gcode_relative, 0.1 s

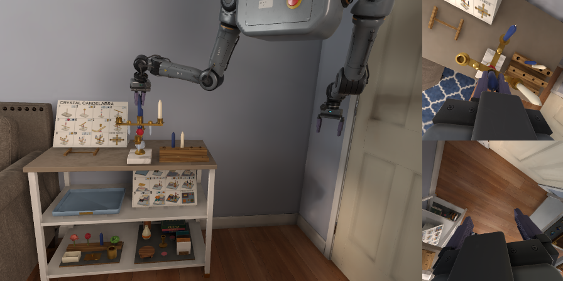R 533 -33 948, 0 0 -100, 0 -100 0, 94. L -55 759 1048, 13 29 -95, 90 -43 -1, 22. Base. Camera -938 -452 1225, 75 61 -24, 64 -77 5

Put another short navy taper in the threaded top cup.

T2 G91 G1 X0.5 Y-0.2 Z-4.5 A0.0 B0.0 C0.0 S11.9
